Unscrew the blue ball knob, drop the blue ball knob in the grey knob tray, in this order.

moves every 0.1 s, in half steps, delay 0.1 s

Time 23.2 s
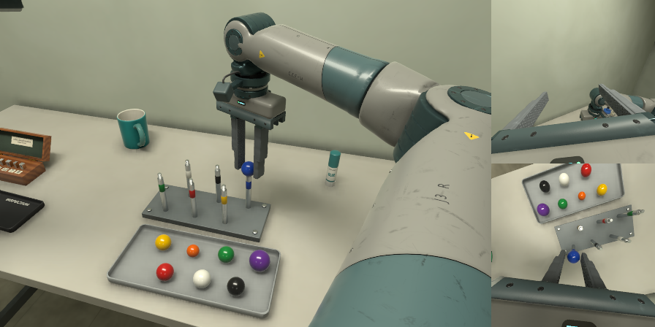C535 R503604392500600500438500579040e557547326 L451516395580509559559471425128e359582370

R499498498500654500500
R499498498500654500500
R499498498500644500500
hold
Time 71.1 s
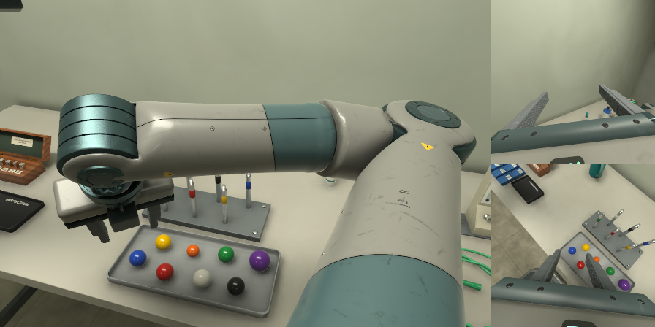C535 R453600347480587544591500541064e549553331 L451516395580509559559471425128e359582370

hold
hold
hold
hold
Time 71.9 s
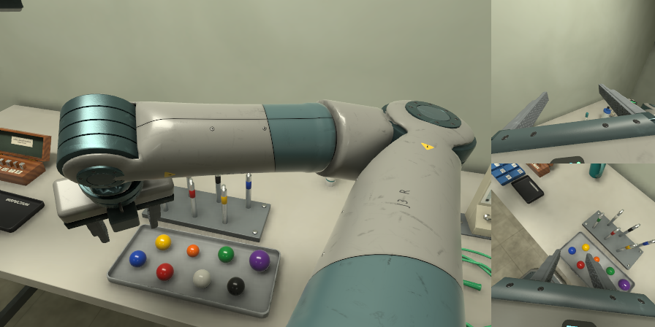C535 R453600347480587544591500541064e549553331 L451516395580509559559471425128e359582370

hold
hold
hold
hold
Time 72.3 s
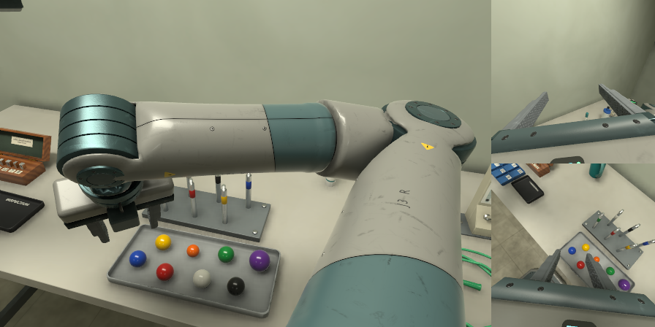C535 R453600347480587544591500541064e549553331 L451516395580509559559471425128e359582370

done
